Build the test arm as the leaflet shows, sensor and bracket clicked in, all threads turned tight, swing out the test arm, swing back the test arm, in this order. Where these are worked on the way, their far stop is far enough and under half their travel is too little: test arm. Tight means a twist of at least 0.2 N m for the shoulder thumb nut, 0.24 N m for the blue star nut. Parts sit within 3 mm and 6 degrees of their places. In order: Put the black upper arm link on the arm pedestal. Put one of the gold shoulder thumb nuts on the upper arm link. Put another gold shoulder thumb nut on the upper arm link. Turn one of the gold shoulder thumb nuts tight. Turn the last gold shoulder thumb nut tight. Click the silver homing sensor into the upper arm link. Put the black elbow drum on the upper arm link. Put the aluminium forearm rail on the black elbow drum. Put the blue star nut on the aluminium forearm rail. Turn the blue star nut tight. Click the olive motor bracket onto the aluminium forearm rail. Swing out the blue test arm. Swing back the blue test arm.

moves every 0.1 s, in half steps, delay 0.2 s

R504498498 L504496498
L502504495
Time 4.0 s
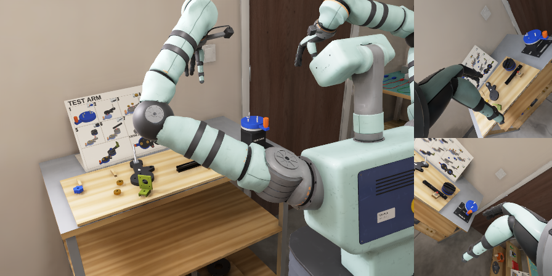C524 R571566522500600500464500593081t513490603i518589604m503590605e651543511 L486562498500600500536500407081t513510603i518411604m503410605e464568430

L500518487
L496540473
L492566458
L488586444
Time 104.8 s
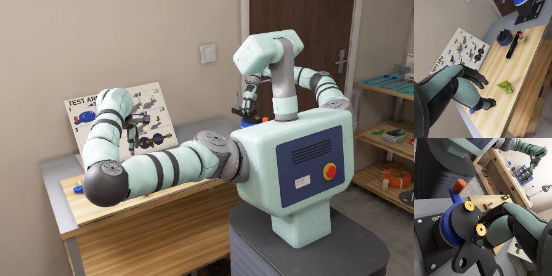C524 R536632606499600500474500404028t512519604i518560605m503559604e599595585 L435614493500600500507500400032t512483605i520438606m506438605e443589399

R501496497503394497500t500499500
R501496497503394497500m500501500
R504494498504394498500e426438463 Le497496503
R504494500504394498500
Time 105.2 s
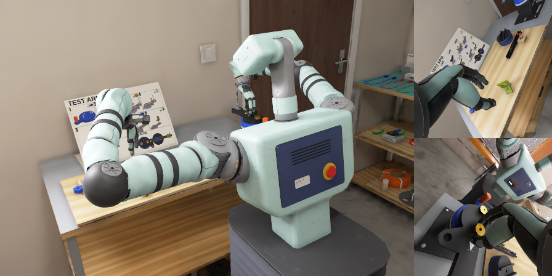C524 R536632606499600500543500410029t512519604i518560605m503560605e580582581 L435614493500600500507500400032t512483605i520438606m506438605e443589399

R505496498503394497500
R505498498503392497500
R504498500502392499500
R503496501502394499500
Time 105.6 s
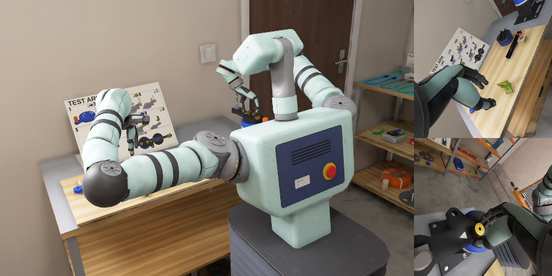C524 R536631606499600500595501469030t512518604i518561605m503561605e574571575 L435614493501600500507500400032t512483605i520438606m506438605e443589399

R502496499502394499500
R504496498502396499500e553480500
R504498498500396500500
R502498499500396500500
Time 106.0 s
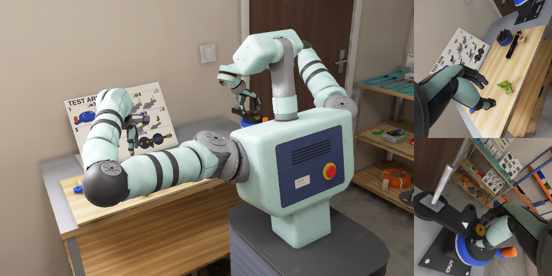C524 R536631606500600501588500548030t512518604i518561605m503561605e583565574 L435614493501600500507500400032t512483605i520438606m506438605e443589399

R502496499500396500500
R504496498500394500500
R504496498501396502500
R504498500499396503500
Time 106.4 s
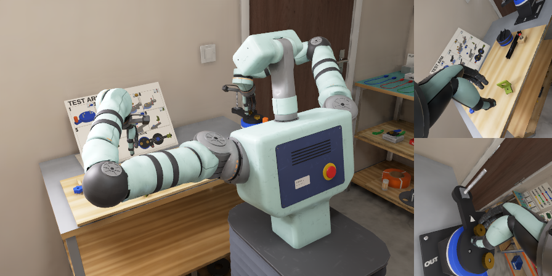C524 R536631606501600501516499599030t512518604i518561605m503561605e601564574 L435614493501600500507500400032t512483605i520438606m506438605e443589399

R504498500498396501500
R504498500498396501500
R504498500498402501500
R503496503501440502500
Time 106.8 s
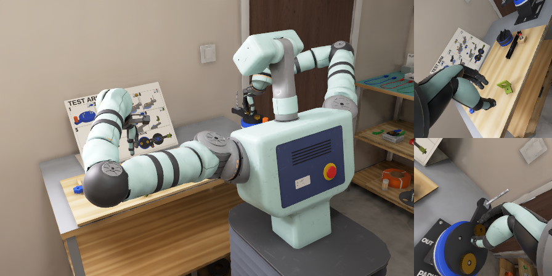C524 R536631605501600500448500585030t512518604i518561605m503561605e620570573 L435614493501600500507500400032t512483605i520438606m506438605e443589399

hold
R501498502499498503500
R502498499
hold
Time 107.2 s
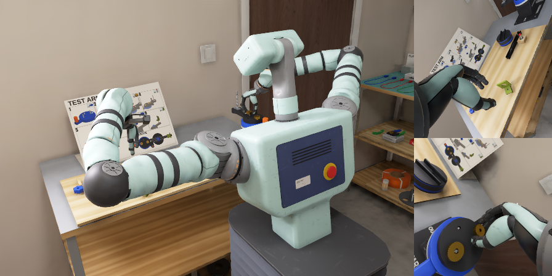C524 R536631606500600501427499568030t512518604i518561605m503561605e624573572 L435614493501600500507500400032t512483605i520438606m506438605e443589399

Rt500502500i500497500m500497500
Rt500504500i500495500m500495500
Ri500495500m500495500
Rt500504500
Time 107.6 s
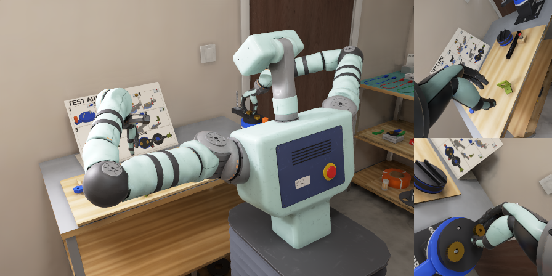C524 R536631606499600501427499568026t513520604i518558605m503558605e625573572 L435614493500600500507500400032t512483605i520438606m506438605e443589399

Ri500497500
Rt501507498i500495498m500498499
R502498499500508500500t501505499i500496499m500499500
R502498499497548499500t501506499i500495499m500498500
R502498499497592499500t500506499
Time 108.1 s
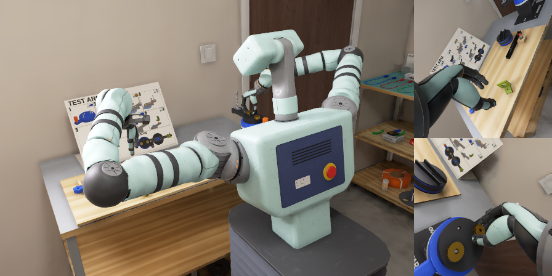C524 R536631606500600501428499569020t513523604i518555605m503555605e624573572 L435614493500600500507500400032t512483605i520438606m506438605e443589399

R502498499500612500500t500507499i499494499m500498499
R502498499503616501500t501508498i499493498m500497499e402462507
R502498499502618499500
R502498499502616499500i500494498m500498499
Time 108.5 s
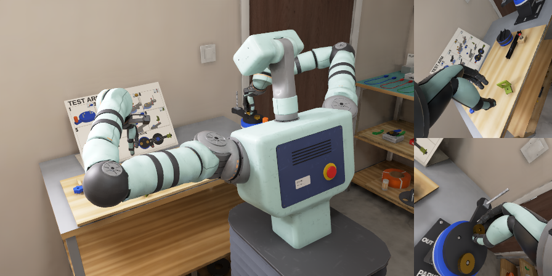C524 R536631606499600499487500599019t512523604i518555606m503554605e609566574 L435614493500600500507500400032t512483605i520438606m506438605e443589399

R504498498500616500500t502507498
R504498498500616500500
R504498498499616498500i499495499
R504498498499616498500t502510498i499494499
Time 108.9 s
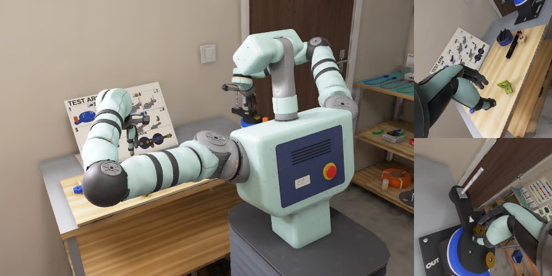C524 R536631606499600500568501573019t512523604i518554605m503554605e588564574 L435614493500600500507500400032t512483605i520438606m506438605e443589399

R504498498500614500500t502512497i499492498m500498499
R504498498500614500500
R504498498500614500500t502509498i499493498
R503498497501614502500t501507498i499494498m501499500
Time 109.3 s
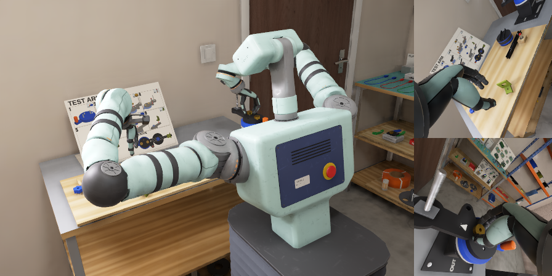C524 R536631606500600500598500482018t513524604i518554606m503554605e575570575 L435614493500600500507500400032t512483605i520438606m506438605e443589399

R503498497501612502500t501506499i499495499
R504500498498612501500e536556530
R504500498498614501500t501505499
R504500498500614500500i500495499
